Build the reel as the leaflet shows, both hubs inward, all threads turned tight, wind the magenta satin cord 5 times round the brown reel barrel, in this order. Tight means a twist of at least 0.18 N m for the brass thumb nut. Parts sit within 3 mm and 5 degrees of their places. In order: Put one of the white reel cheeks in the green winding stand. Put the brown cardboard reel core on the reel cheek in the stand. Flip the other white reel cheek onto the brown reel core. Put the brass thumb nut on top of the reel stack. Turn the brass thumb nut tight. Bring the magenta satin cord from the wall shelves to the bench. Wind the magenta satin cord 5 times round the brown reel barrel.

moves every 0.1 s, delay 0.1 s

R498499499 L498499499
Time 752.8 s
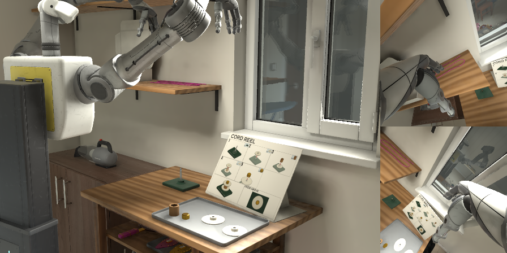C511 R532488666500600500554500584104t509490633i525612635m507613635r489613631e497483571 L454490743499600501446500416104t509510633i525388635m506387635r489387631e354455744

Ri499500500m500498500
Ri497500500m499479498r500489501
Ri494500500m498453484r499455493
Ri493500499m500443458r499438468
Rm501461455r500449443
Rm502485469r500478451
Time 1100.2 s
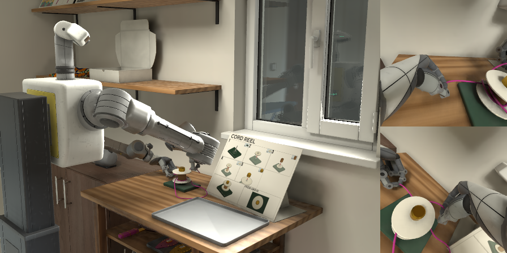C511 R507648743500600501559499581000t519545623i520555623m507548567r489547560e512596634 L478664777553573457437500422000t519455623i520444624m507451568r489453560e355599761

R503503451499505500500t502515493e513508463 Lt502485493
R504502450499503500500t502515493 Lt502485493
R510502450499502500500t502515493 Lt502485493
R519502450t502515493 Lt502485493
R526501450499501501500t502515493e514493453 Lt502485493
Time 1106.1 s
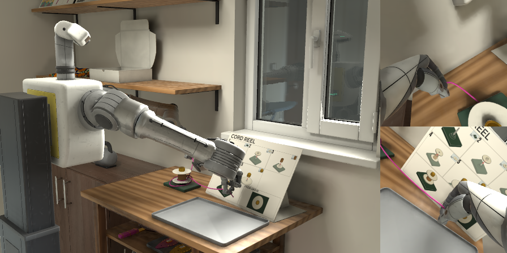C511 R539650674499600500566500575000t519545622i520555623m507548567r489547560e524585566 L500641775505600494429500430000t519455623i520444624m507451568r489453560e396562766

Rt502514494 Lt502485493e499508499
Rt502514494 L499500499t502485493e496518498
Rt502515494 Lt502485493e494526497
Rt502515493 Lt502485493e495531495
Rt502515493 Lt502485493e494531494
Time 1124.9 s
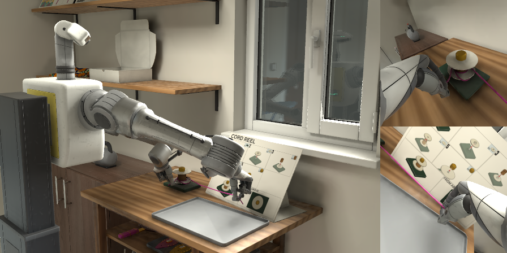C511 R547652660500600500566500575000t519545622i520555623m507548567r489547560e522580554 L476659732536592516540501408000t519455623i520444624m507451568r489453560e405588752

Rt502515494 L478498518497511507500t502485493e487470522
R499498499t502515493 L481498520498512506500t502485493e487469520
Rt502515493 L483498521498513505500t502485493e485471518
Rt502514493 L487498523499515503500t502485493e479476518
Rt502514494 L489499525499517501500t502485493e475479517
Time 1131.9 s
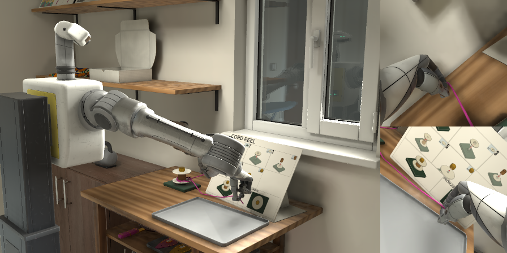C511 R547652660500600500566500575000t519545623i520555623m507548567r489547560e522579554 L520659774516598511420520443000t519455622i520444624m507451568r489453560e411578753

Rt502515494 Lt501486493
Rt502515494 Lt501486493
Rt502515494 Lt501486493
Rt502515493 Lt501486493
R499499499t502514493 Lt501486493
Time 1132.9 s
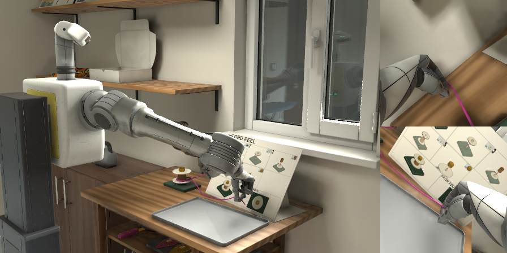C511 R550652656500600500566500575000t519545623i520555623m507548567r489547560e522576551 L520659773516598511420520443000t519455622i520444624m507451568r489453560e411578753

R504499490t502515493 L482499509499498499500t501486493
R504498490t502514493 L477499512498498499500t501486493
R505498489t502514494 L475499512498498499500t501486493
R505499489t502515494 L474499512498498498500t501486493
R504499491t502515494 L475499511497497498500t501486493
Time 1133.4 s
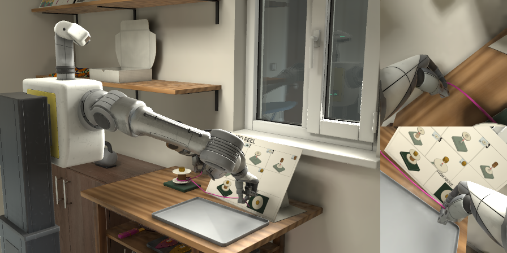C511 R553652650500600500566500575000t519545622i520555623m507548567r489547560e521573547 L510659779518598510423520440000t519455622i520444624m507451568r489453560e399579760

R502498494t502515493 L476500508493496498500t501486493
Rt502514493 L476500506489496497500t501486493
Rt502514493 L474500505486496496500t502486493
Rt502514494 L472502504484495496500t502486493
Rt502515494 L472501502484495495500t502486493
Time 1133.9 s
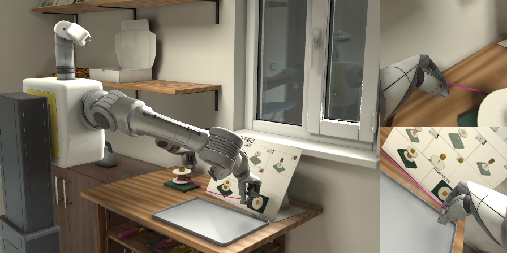C511 R554652648500600500566500575000t519545622i520555623m507548567r489547560e520572546 L497659782523597494428513431000t519455622i520444624m507451568r489453560e385579766

Rt502515494 L473502500485496494500t502486493
Rt502515493 L476503498486497493500t502486493
Rt502514493 L480505496487498491500t502486493
Rt502514493 L482506494488499489500t502486493
Rt502515494 L482507493488499489500t502486493
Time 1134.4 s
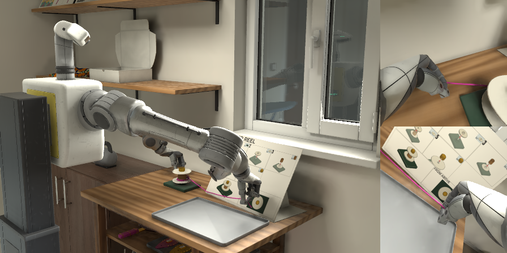C511 R554652648500600500566500575000t519545622i520555623m507548567r489547560e520572546 L486661780536589472434503425000t519455622i520444624m507451568r489453560e369584767

Rt502515494 L483506492488499489500t502486493
Rt502515494 L483506493489498490500t502486493
Rt502515493 L486505494492498492500t502486493
Rt502514493 L490503495494499493500t502486493
Rt502514493 Lt502486493
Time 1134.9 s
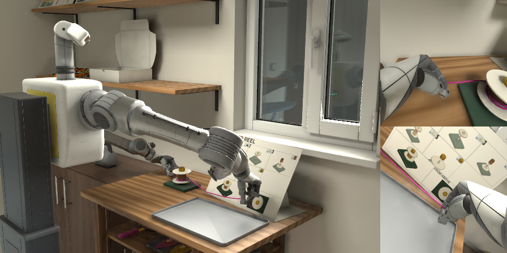C511 R554651649500600500566500575000t519545622i520555623m507548567r489547560e520572546 L479663777551576458436500423000t519455622i520444624m507451568r489453560e356597762

Rt502514494 L498501498t502486493
Rt502515494 Lt502486493
Rt502515494 Lt502486493
Rt502515494 Lt502486493
Rt502514493 Lt502486493
Rt502514493 L499498499t502486493
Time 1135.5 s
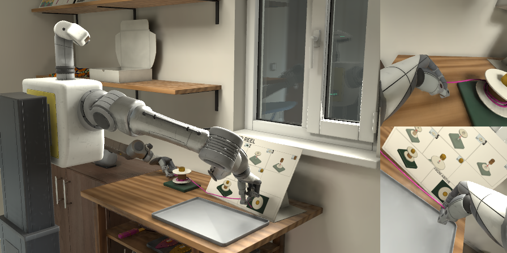C511 R554652649500600500566500575000t519545622i520555623m507548567r489547560e520572546 L478664776552573457436500423000t519455622i520444624m507451568r489453560e355599761

Rt502514493 L500498499t502486493
Rt502514494 L500498499t502486493
Rt502515494 Lt502486493
Rt502515494 Lt502486493
Rt502515494 Lt502486493
R500499498t502514493 Lt502486493
R502499495t502514493 Lt502486493
R503499492t502514493 Lt502486493
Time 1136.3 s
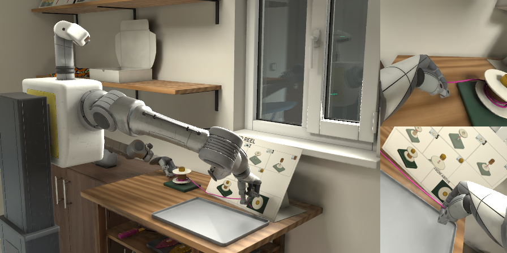C511 R554652648500600500566500575000t519545622i520555623m507548567r489547560e520572546 L478664776552573457436500423000t519455622i520444624m507451568r489453560e356599761

R504499491t502514494 Lt502486493
R504499491t502515494 Lt502486493
R504499492t502515494 Lt502486493
R502499494t502515494 Lt502486493
R500499497t502514493 Lt502486493
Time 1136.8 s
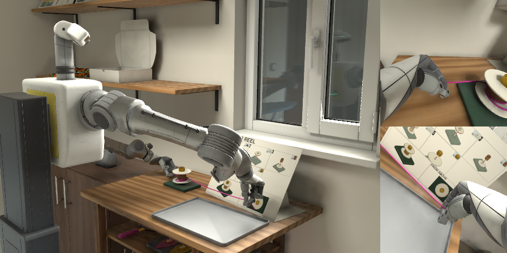C511 R557652644500600500566500575000t519545622i520555623m507548567r489547560e519570544 L478664776552574457436500423000t519455622i520444624m507451568r489453560e355599761

Rt502514493 Lt502486493
Rt502514493 Lt502486493
Rt502514494 Lt502486493
Rt502514494 Lt502486493
Rt502515494 Lt502486493
Rt502515494 Lt502486493
Rt502514494 Lt502486493
R494498499500498500500t502514493 L498499500t502486493
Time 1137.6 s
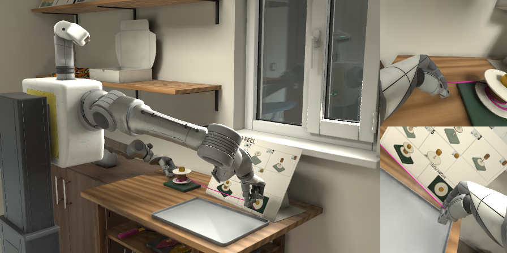C511 R557652643500600500566500575000t519545622i520555623m507548567r489547560e519570543 L478664776552574457436500423000t519455622i520444624m507451568r489453560e356599761

R484496497500496500500t502514493 L497499502t502486493
R470494495500493500500t502514494 L497498503t502486493
R458491493500489500500t502514494 L497498503t502486493
R450490494500487500500t502514494 L496499503t502486493
R447491496500486500500t502514494 L496500503t502486493
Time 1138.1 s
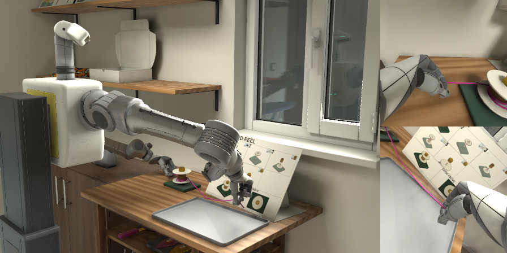C511 R540648641501600500554500584000t519545622i520555623m507548567r489547560e516565537 L477663778552574457436500423000t519455622i520444624m507451568r489453560e355600761

R446492501500485501500t502514494 L497500503t502486493
R446493507500486501500t502514494e501499501 Lt502486493
R446494514500487501500t502514494 Lt502486493
R448494520500487501500t502514494 Lt502486493
R450495524499487501500t502514494 Lt502486493
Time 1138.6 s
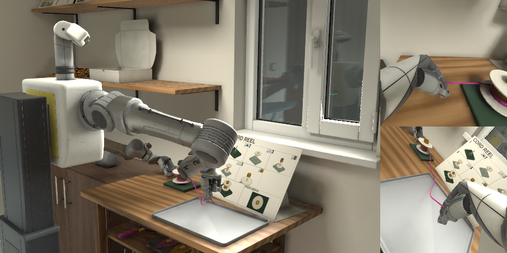C511 R514645645501600500533499594000t519545622i520555623m507548567r489547560e516565536 L477664779552574457436500423000t519455622i520444624m507451568r489453560e354601760

R453495528500488501500t502514494 Lt502486493
R455496532500489501500t502514494 Lt502486493
R458496535500490500500t502514494e513531544 Lt502486493
R461496539500491500500t502514494 Lt502486493
R465497542500492500500t502514494 Lt502486493
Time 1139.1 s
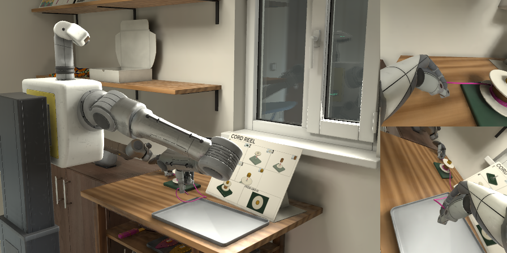C511 R490643661501600500513500599000t519545622i520555623m507548567r489547560e521581552 L477664779552574457436500423000t519455622i520444624m507451568r489453560e354601760

R469497544500492500500t502514494 Lt502486493
R472497546500492501500t502514494 Lt502486493
R476497548500493501500t502514494 Lt502486493
R481498550501494500500t502514494 Lt502486493
R487498552501495500500t502514494e499503557 Lt502486493
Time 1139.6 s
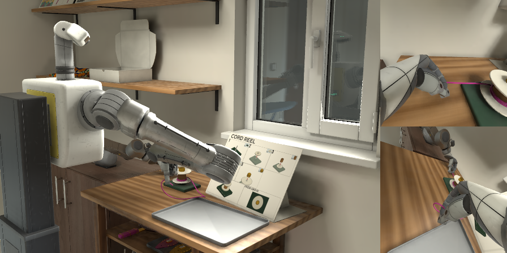C511 R474642690500600499498501600000t519545622i520555623m507548567r489547560e523596590 L477664779552574457436500423000t519455622i520444624m507451568r489453560e354600760

R492498553501496500500t502514494e498498555 Lt502486493
R496499552501497500500t502514494 Lt502486493
R499499551501497500500t502514494 L500498498t502486493
R501499548501497500500t502514494 Lt502486493
R503499545501497500500t502514494 Lt502486493
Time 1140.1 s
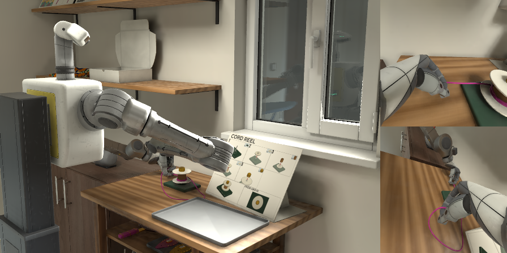C511 R471643718500600499491501600000t519545622i520555623m507548567r489547560e520594618 L477664779553573457436500423000t519455622i520444624m507451568r489453560e354600760

R504499543502497500500t502514494 Lt502486493
R505499543502496500500t502514493 Lt502486493
R504500542t502514493 Lt502486493
R501500540501499500500t502514494 Lt502486493
R499501539t502514494 Lt502486493
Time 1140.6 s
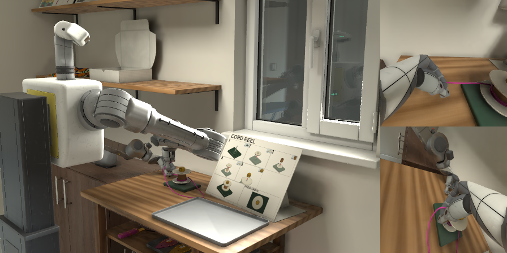C511 R472643742500600498485502599000t519545622i520555623m507548567r489547560e514590637 L477664779553573457436500423000t519455622i520444624m507451568r489453560e354600761

R501502538t502514494e482494532 Lt502486493
R506503537502503500500t502514494e482495529 Lt502486493
R514504535502506500500t502514494e481497526 Lt502486493
R517504529502507500500t502514494 Lt502486493
R516502522502507499500t502514494 Lt502486493
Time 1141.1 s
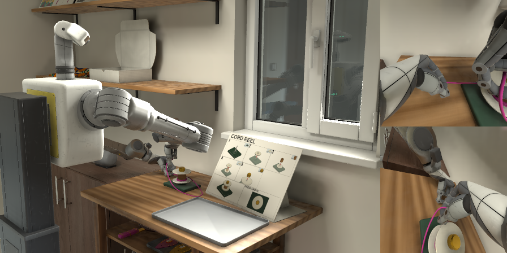C511 R475645761499600499490501599000t519545622i520555623m507548567r489547560e506587650 L477664779553573457436500423000t519455622i520444624m507451568r489453560e354600760

R512501512501505499500t502514494 Lt502486493
R506500504t502514494 Lt502486493
R502499499t502514494 Lt502486493
Rt502514493 Lt502486493
Rt502514493 Lt502486493
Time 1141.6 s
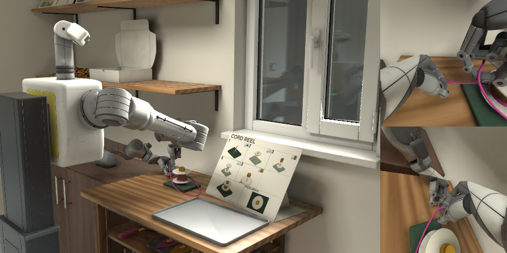C511 R478646766500600499495501600000t519545622i520555623m507548567r489547560e502587655 L477664779553573457436500423000t519455622i520444624m507451568r489453560e354600760

Rt502514494 Lt502486493
Rt502514494 Lt502486493
R502499498t502514494 Lt502486493
Rt502514494 Lt502486493
Rt502514494 Lt502486493
Rt502514494 Lt502486493
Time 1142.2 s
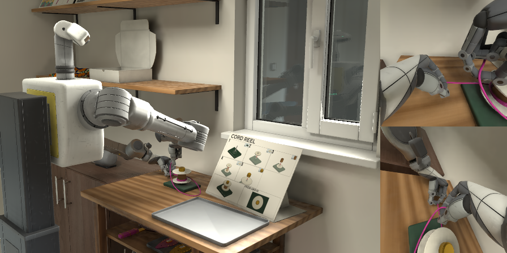C511 R479646766500600500495500600000t519545622i520555623m507548567r489547560e502587654 L477664779553573457436500423000t519455622i520444624m507451568r489453560e354600760

Rt502514494 Lt502486493
R501499498t502514494 Lt502486493
R508499499500503500500t502514494 Lt502486493
R516499500500507500500t502514494 Lt502486493
R525499501501511500500t502514494 Lt502486493
R531499500501513500500t502514494 Lt502486493
R532498496500515500500t502514494 Lt502486493
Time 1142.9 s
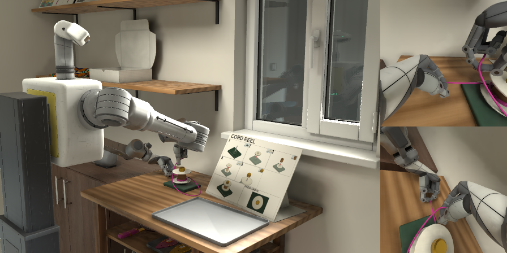C511 R487646767500600500507500600000t519545622i520555623m507548567r489547560e502587654 L477664779553573457436500423000t519455622i520444624m507451568r489453560e354600760

R529498490500516499500t502514494 Lt502486493
R526499484500517499500t502514494 L500498498t502486493
R523499479500517500500t502514494e509505486 Lt502486493
R519500475500517500500t502514494 Lt502486493
R517501472500516499500t502514494 Lt502486493
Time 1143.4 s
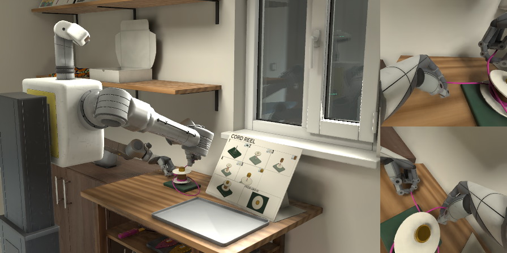C511 R503646758500600500540500592000t519545622i520555623m507548567r489547560e507591646 L477664779553573457436500423000t519455622i520444624m507451568r489453560e354600761

R512502468500515499500t502514494 Lt502486493
R508503464500514500500t502514494 Lt502486493
R505504461499511500500t502514494 Lt502486493
R503503460499508500500t502514494e510508472 Lt502486493
R501502458499505500500t502514494e512506469 Lt502486493
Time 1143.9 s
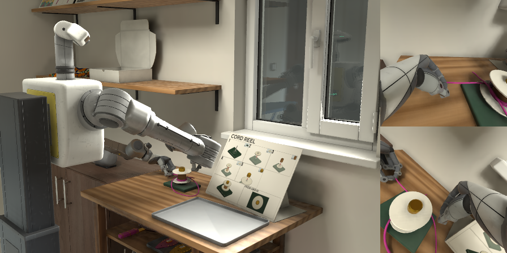C511 R507647742500600501559499581000t519545622i520555623m507548567r489547560e511597635 L477664779553573457436500423000t519455622i520444624m507451568r489453560e354600760

R501502458499503500500t502514494e511506468 Lt502486493
R504503459499503500500t502514494e509506468 Lt502486493
R507504463499503500500t502511495i502490494m500501499r500500499e508504469 Lt502486493
R509506472499502501500t501505498i501496497m500501497r499501498 Lt502486493
R510506481499502501500t500502499i500499499m499500500r499500500 Lt502486493
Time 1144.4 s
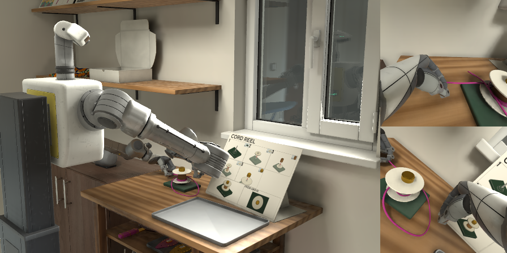C511 R511650720500600501565499576000t519545622i520556623m507549566r489547559e518600614 L477664779553573457436500423000t519455622i520444624m507451568r489453560e354600760

R507503491t500501499m500499504r500498503 Lt502486493
R502501497m500499506r501498504 Lt502486493
Ri501498499m500499505r501498504 Lt502486493
Lt502486493
Rm500500502r500500502 Lt502486493
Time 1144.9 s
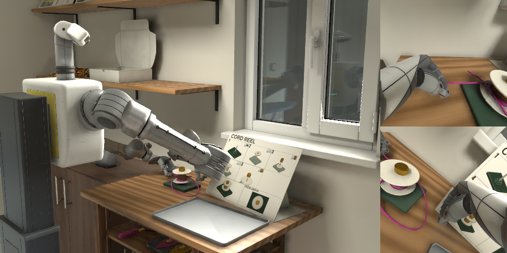C511 R513651718500600500566500575000t519544622i520557624m507547572r489545564e518601612 L477664779553573457436500423000t519455622i520444624m507451568r489453560e354600760

Lt502486493
R499498502500498500500t500501499i500500499m500500501r500500501 Lt502486493
R498495507500495500500t499496500i499505500m500500502r500499503 Lt502486493
R497492514500490500500t499490500i499511500m500500502r500499505 Lt502486493
R496489521500485500500t498489501i498511501m500500502r500499505 Lt502486493
R496488525501483500500t499493500m500500502 Lt502486493
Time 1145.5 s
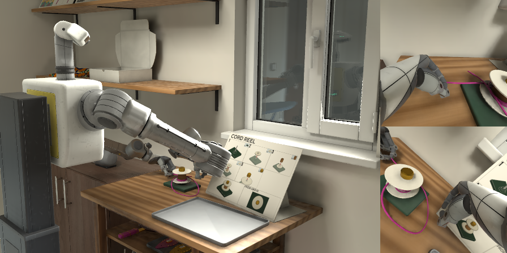C511 R512649723500600499557501582003t518537622i519565623m507548575r489544569e519599614 L477664779553573457436500423000t519455622i520444624m507451568r489453560e354600760

R496489527501482500500m500500505 Lt502486493
R498492526501481500500r500500501 Lt502486493
R499495525501481500500t500501500e502481521 Lt502486493
R500497525501482500500m500500501 Lt502486493
R501498525501482500500 Lt502486493
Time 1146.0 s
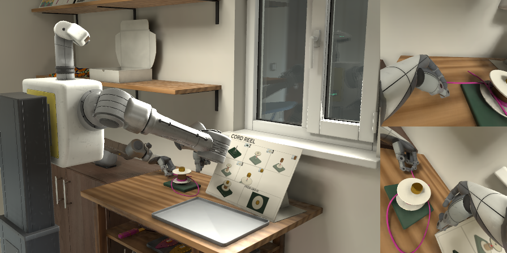C511 R510645738501600499526500597009t517533622i518569624m507547580r489544571e520590624 L477664779553573457436500423000t519455622i520444624m507451568r489453560e354600761

R500499525501481501500 Lt502486493
R499499525501481501500 Lt502486493
R498500524500481500500 Lt502486493
R495501522500482499500 Lt502486493
R491502520499482498500 Lt502486493
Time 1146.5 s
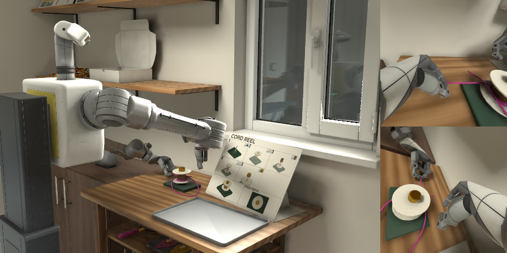C511 R509646753500600499487501599009t517534622i518569624m507547580r489544571e516579642 L477664779553573457436500423000t519455622i520444624m507451568r489453560e354600761

R489504518498482497500 Lt502486493
R486505517497482497500 Lt502486493
R484506516497482497500 Lt502486493
R484505515497483496500 Lt502486493
R486506512497485496500 Lt502486493
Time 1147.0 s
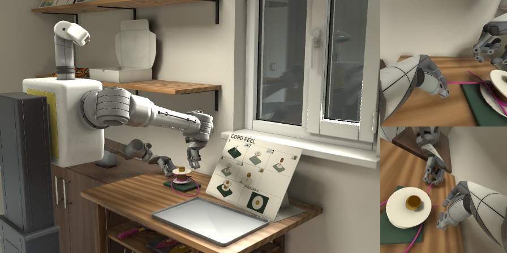C511 R503649762506600495458507590009t517534622i518569624m507547580r489544571e506577656 L477664779553573457436500423000t519455622i520444624m507451568r489453560e354600761

R489506508498488497500 Lt502486493
R492508504499493499500 Lt502486493
R496510500 Lt502486493
R498511498500499499500 Lt502486493
R499509497 Lt502486493
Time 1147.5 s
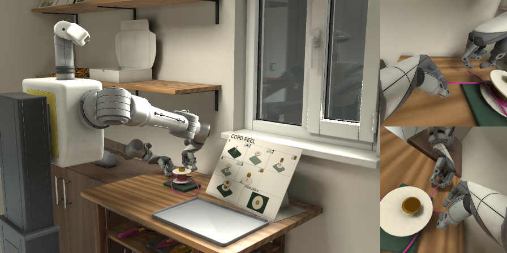C511 R499655766510599493445511583009t517534622i518569624m507547580r489544571e492578667 L477664779553573457436500423000t519455622i520444624m507451568r489453560e354600761

Lt502486493
Lt502486493
Lt502486493
Lt502486493
Lt502486493
Lt502486493
R498498495 Lt502486493
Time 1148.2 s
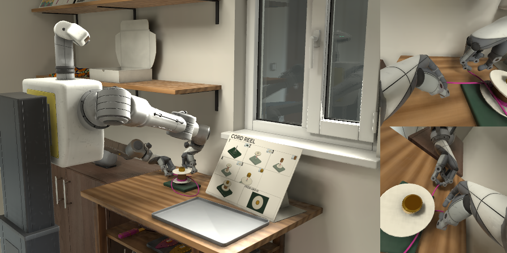C511 R499657766510599493445511583009t517534622i518569624m507547580r489544571e490579668 L477664779553573457436500423000t519455622i520444624m507451568r489453560e354600761

R498497495 Lt502486493
Lt502486493
Lt502486493
Lt502486493
Lt502486493
R499502497 Lt502486493
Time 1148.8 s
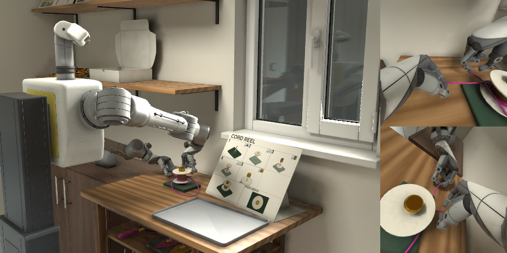C511 R499656766511599493445511583009t517534622i518569624m507547580r489544571e491579667 L477664779553573457436500423000t519455622i520444624m507451568r489453560e354600761

R499506497 Lt502486493
R498508497 Lt502486493
R498507496 Lt502486493
R499505496 Lt502486493
R499503496 Lt502486493
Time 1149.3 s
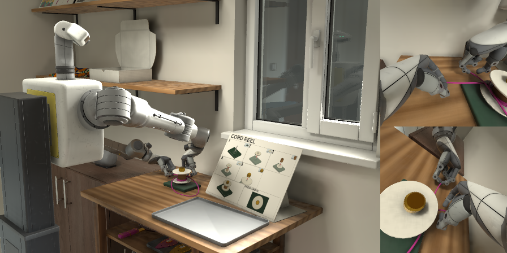C511 R499660766510599493445511583009t517534622i518569624m507547580r489544571e488581669 L477664779553573457436500423000t519455622i520444624m507451568r489453560e354600761

Lt502486493
Lt502486493
Lt502486493
Lt502486493
Lt502486493
Rt501504500i501496499 Lt502486493
Lt502486493
Rt501505500i501496500 Lt502486493
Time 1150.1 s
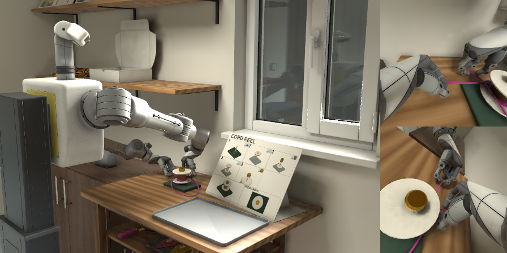C511 R499661766511599493445511583007t517534622i518569624m507547580r489544571e487581670 L477664779553573457436500423000t519455622i520444624m507451568r489453560e354600761

Rt501504500i500497500 Lt502486493
Rt501504500i500497500 Lt502486493
Rt501504500i500497500 Lt502486493
Rt501504500i500497500 Lt502486493
Rt501504500i500496500 Lt502486493
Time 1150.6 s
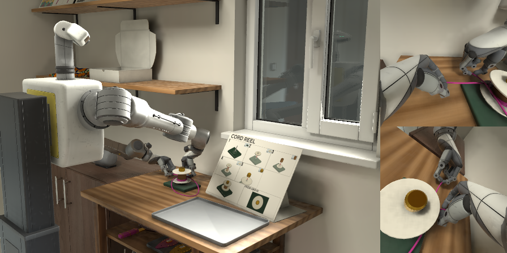C511 R499661766511599493445511583000t518541622i519563624m507547580r489544571e487581670 L477664779553573457436500423000t519455622i520444624m507451568r489453560e354600761

Rt500504500i500496500 Lt502486493
Rt501505500i501496500 Lt502486493
Rt501505500i501495499 Lt502486493
Rt501506500i501494499 Lt502486493
Rt500504498i500495498 Lt502486493
Rt501510495i501489494m500500498r500500498 Lt502486493
Rt502516492i503484491m500500496r500500497 Lt502486493
Rt502518492i503483491r500500497 Lt502486493
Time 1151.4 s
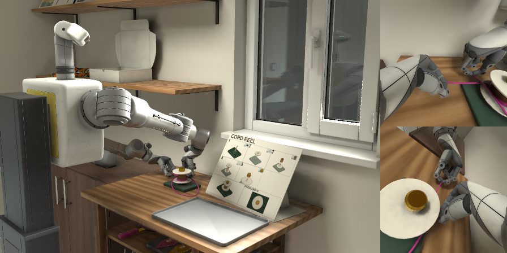C511 R499661766511599493445511583000t519546623i519559625m507547579r489544570e487581670 L477664779553573457436500423000t519455622i520444624m507451568r489453560e354600761

Rt502517492m500500497r500500497 Lt502486493
Rt502516492i503484491m500500497r500500497 Lt502486493
Rt502515492m500500497r500500497 Lt502486493
Rt502516492m500500497r500500497 Lt502486493
Rt502516492m500500497r500501497 Lt502486493
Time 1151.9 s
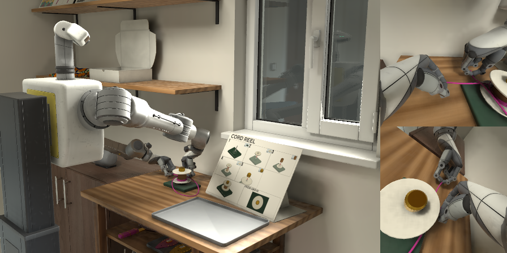C511 R499661766511599493445511583000t519547624i519559625m507547573r490544565e487581670 L477664779553573457436500423000t519455622i520444624m507451568r489453560e354600761

R500495496t502516492m500500497r500501497 Lt502486493
R501491496t502516492m500500497r500501497 Lt502486493
R502489496501501500500t502516492m500501497 Lt502486493
R502489495501502501500t502516492r499501499 Lt502486493
R504491494501506502500t502516492r499502499 Lt502486493
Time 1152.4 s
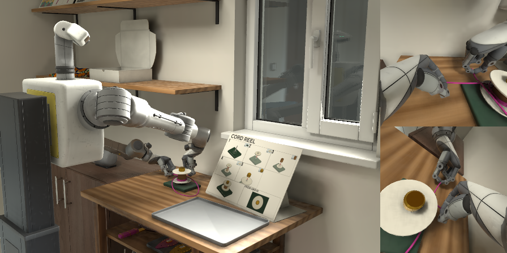C511 R500659766511599494445511583000t519547624i519559625m507548569r489545561e489580668 L477664779553573457436500423000t519455622i520444624m507451568r489453560e354600761

R504492493502509502500t502516492e518498487 Lt502486493
R505492492503513503500t502516492 Lt502486493
R506490491504516504500t502516492 Lt502486493
R506491490504517505500t502516492 Lt502486493
R505492489504516504500t502516492 Lt502486493
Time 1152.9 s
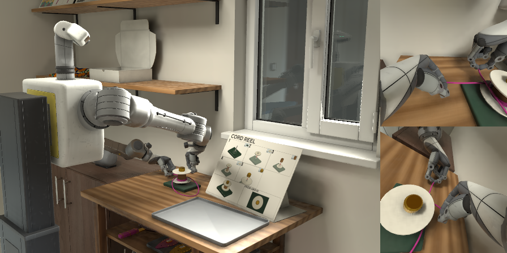C511 R503654763504600497465505594000t519547624i519558625m507548568r488547560e504580656 L477664779553573457436500423000t519455622i520444624m507451568r489453560e354600761

R505493488503517503500t502516492 Lt502486493
R505494488502518502500t502516492 Lt502486493
R505495487501518501500t502516492 Lt502486493
R505495486500517500500t502516492e508504486 Lt502486493
R504497486500517500500t502516492 Lt502486493
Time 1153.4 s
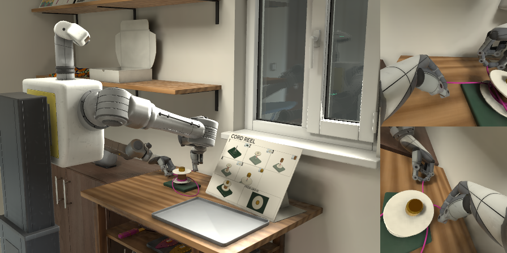C511 R506651758500600500497500600000t519547624i519558625m507548568r488547560e512582645 L477664779553573457436500423000t519455622i520444624m507451568r489453560e354600761

R504497486500518500500t502516492 Lt502486493
R503497485500518500500t502516492 Lt502486493
R503497483500518500500t502516492 Lt502486493
R502498481500518500500t502516492 Lt502486493
R501499479500518500500t502517492 Lt502486493
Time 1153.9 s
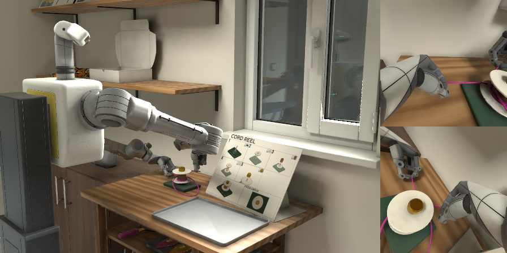C511 R508650750500600500530500595000t519547624i519558625m507548568r488547560e515588637 L477664779553573457436500423000t519455622i520444624m507451568r489453560e354600760

R500500478500517500500t502517492 Lt502486493
R500499479500515499500t502517491 Lt502486493
R499499484499512499500t502517491e500504495 Lt502486493
R499500488499509500500t502517491 Lt502486493
R500500493t502517491 Lt502486493
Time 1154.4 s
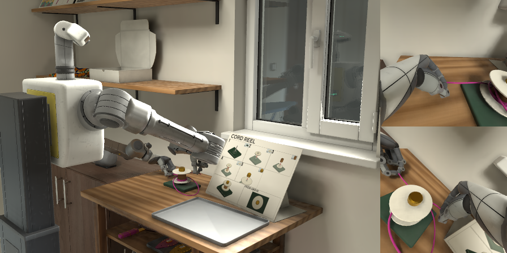C511 R508650741500600501555499583000t519547624i519558625m507548568r488547560e515593631 L477664779553573457436500423000t519455622i520444624m507451568r489453560e354600760

R500500497499501500500t502517491 Lt502486493
Rt502517491 Lt502486493
R500499499500500500500t502517491 Lt502486493
R500499498t502517491 Lt502486493
R500498491500501500500t502517491 Lt502486493
